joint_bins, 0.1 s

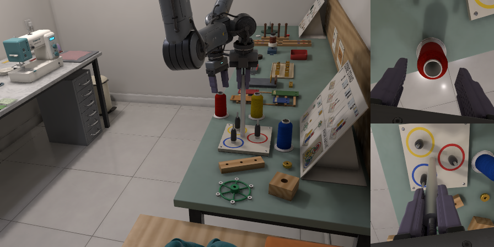R joints 7 9 -82 101 64 -99 103, 200 38 232, 0 0 -100, 100 10 0, 17. L joints 23 57 -119 113 17 -51 -114, 75 238 136, 13 -6 -99, -44 -90 0, 66. Torso joints 776. Base. Camera 347 -1099 688, -28 84 -47, 96 28 -7

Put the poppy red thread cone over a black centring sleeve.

128 128 128 128 128 128 172 0 128 128 128 128 128 128 128 180 128 128 128 128
